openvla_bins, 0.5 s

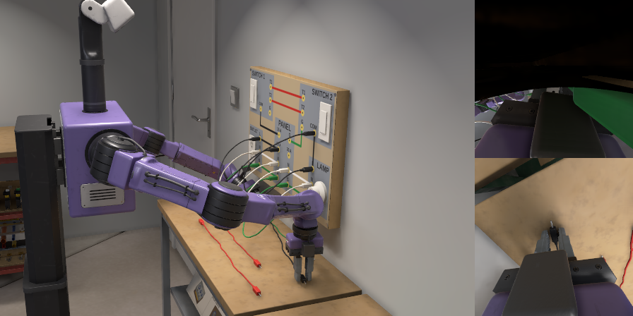R 184 330 1521, -1 96 27, -99 4 -17, 21. L 94 183 2007, 63 57 -52, 77 -36 53, 27. Camera 1563, 2 -96 -27

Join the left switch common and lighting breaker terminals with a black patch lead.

128 128 128 128 128 128 0 128 128 128 128 128 128 0
